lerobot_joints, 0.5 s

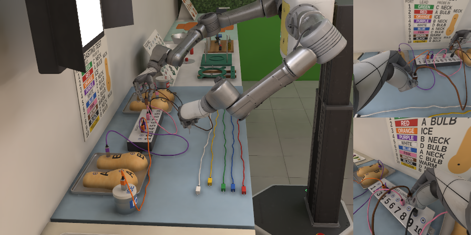R joints 73 19 -83 72 62 -27 71, 731 173 129, -20 54 -82, 94 35 0, 2, tips 16 38 134, 17 63 136, 7 48 68, -11 47 60. L joints -1 98 -41 107 0 10 126, 511 473 153, 9 -57 -82, -99 -16 0, 2, tips 16 -38 134, 17 -63 136, 7 -48 67, -11 -46 60. Torso joints 806. Base. Camera 372 1857 801, 12 -90 -41, -99 -11 -5
{"right_j1.pos": 73.4, "right_j2.pos": 19.4, "right_j3.pos": -82.8, "right_j4.pos": 71.6, "right_j5.pos": 61.7, "right_j6.pos": -27.1, "right_j7.pos": 70.9, "right_grip.pos": 2, "right_thumb_x.pos": 16.4, "right_thumb_y.pos": 37.7, "right_thumb_z.pos": 134.1, "right_index_x.pos": 16.9, "right_index_y.pos": 63.0, "right_index_z.pos": 135.9, "right_middle_x.pos": 7.2, "right_middle_y.pos": 48.3, "right_middle_z.pos": 68.0, "right_ring_x.pos": -10.7, "right_ring_y.pos": 47.0, "right_ring_z.pos": 60.0, "left_j1.pos": -0.8, "left_j2.pos": 98.4, "left_j3.pos": -40.8, "left_j4.pos": 106.8, "left_j5.pos": 0.3, "left_j6.pos": 9.8, "left_j7.pos": 126.1, "left_grip.pos": 2, "left_thumb_x.pos": 16.5, "left_thumb_y.pos": -37.9, "left_thumb_z.pos": 134.1, "left_index_x.pos": 16.9, "left_index_y.pos": -63.3, "left_index_z.pos": 135.6, "left_middle_x.pos": 7.3, "left_middle_y.pos": -48.4, "left_middle_z.pos": 67.3, "left_ring_x.pos": -10.7, "left_ring_y.pos": -46.4, "left_ring_z.pos": 60.0, "t1.pos": 806.0, "forward.pos": 0.0, "left.pos": 0.0, "turn_left.pos": 0.0}

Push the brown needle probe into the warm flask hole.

{"right_j1.pos": 68.7, "right_j2.pos": 17.7, "right_j3.pos": -81.9, "right_j4.pos": 69.5, "right_j5.pos": 55.1, "right_j6.pos": -24.0, "right_j7.pos": 71.7, "right_grip.pos": 0, "right_thumb_x.pos": 17.9, "right_thumb_y.pos": 48.1, "right_thumb_z.pos": 131.2, "right_index_x.pos": 18.6, "right_index_y.pos": 51.3, "right_index_z.pos": 132.2, "right_middle_x.pos": 7.1, "right_middle_y.pos": 47.8, "right_middle_z.pos": 68.4, "right_ring_x.pos": -10.7, "right_ring_y.pos": 46.4, "right_ring_z.pos": 60.1, "left_j1.pos": -0.8, "left_j2.pos": 98.4, "left_j3.pos": -40.9, "left_j4.pos": 106.8, "left_j5.pos": 0.3, "left_j6.pos": 9.8, "left_j7.pos": 126.1, "left_grip.pos": 0, "left_thumb_x.pos": 18.5, "left_thumb_y.pos": -48.5, "left_thumb_z.pos": 131.0, "left_index_x.pos": 18.9, "left_index_y.pos": -52.6, "left_index_z.pos": 132.0, "left_middle_x.pos": 7.3, "left_middle_y.pos": -48.4, "left_middle_z.pos": 67.8, "left_ring_x.pos": -10.7, "left_ring_y.pos": -46.2, "left_ring_z.pos": 60.2, "t1.pos": 806.1, "forward.pos": 0.0, "left.pos": 0.0, "turn_left.pos": 0.0}
